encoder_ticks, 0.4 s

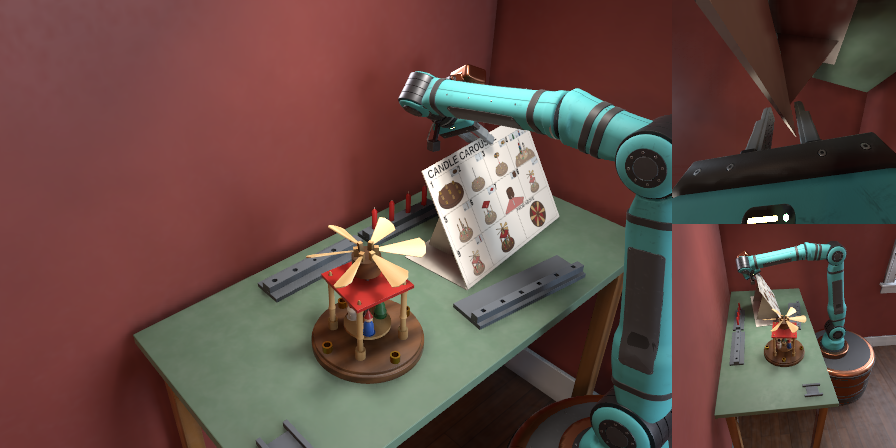R joints 2 4 95 -45 102 73, 622 -170 257, -35 -68 -65, 87 3 -50, 30. Camera -178 1022 961, 63 -55 -56, -68 -74 -4
2067,2095,3131,1541,3214,2882,30

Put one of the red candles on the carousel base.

2033,2110,3071,1543,3265,2853,30
